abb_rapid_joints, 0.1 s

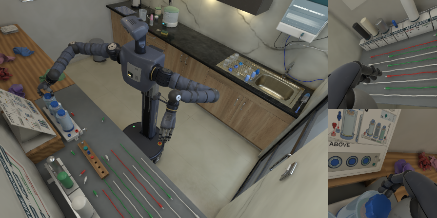R joints 69 70 -76 101 45 -86 91, 537 -474 1063, 0 -1 -100, 52 -85 0, 57, tips 15 11 124, 24 83 126, 6 83 125, -10 41 61, -22 41 55. L joints 106 107 -85 137 74 -83 49, 359 429 1211, 0 0 -100, -94 -34 0, 96, tips 15 12 123, 21 -106 124, 4 -106 125, -13 -107 122, -28 -104 102. Torso joints 827. Base. Camera 915 702 2079, -60 -31 -74, -56 82 11
T_ROB_R: MoveAbsJ [68.5,70.1,-75.6,100.7,44.6,-85.9,91.2], vmax, fine, tool0;
T_ROB_R: g_MoveTo 57.0;
T_ROB_R: Set_thumb [15.1,10.8,124.5];
T_ROB_R: Set_index [24.0,83.0,125.7];
T_ROB_R: Set_middle [5.6,82.7,125.4];
T_ROB_R: Set_ring [-10.1,40.7,61.2];
T_ROB_R: Set_little [-22.3,40.6,55.1];
T_ROB_L: MoveAbsJ [106.2,106.9,-84.6,137.0,74.2,-83.4,48.8], vmax, fine, tool0;
T_ROB_L: g_MoveTo 96.0;
T_ROB_L: Set_thumb [15.1,12.0,123.1];
T_ROB_L: Set_index [21.1,-105.7,124.2];
T_ROB_L: Set_middle [4.0,-106.2,125.3];
T_ROB_L: Set_ring [-12.5,-106.9,121.6];
T_ROB_L: Set_little [-28.1,-104.4,102.2];
Set_torso [827.2];
Set_base [0.0,0.0,0.0];

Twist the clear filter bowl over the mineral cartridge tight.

T_ROB_R: MoveAbsJ [66.5,77.2,-75.0,102.9,49.1,-66.9,68.9], vmax, fine, tool0;
T_ROB_R: g_MoveTo 56.5;
T_ROB_R: Set_thumb [15.0,10.7,124.4];
T_ROB_R: Set_index [24.0,82.8,125.7];
T_ROB_R: Set_middle [6.6,81.9,125.4];
T_ROB_R: Set_ring [-10.2,40.2,63.2];
T_ROB_R: Set_little [-21.3,38.8,58.3];
T_ROB_L: MoveAbsJ [106.2,106.9,-84.6,136.9,74.2,-83.4,48.9], vmax, fine, tool0;
